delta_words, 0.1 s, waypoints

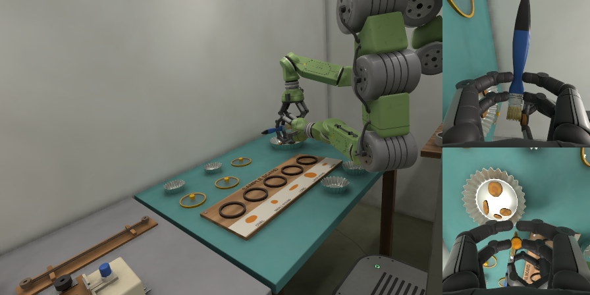R 291 284 1122, 0 100 -1, 74 0 -67, 3, tips 18 -12 128, 18 8 126, -18 16 130, -18 -16 130. L 209 291 1070, -60 6 80, -1 -100 7, 11, tips 18 15 130, 18 -12 130, -18 -19 130, -18 18 130. Base. Camera 413, -5 30 95, 99 15 0

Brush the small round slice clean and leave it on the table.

R right 0 tipaway 0 close 1t500500500i500501500m500491496r500509496 L left 4 up 4 near 3 tipaway 0 close 11t500497499i500511493m500506498r500490495 B500500500
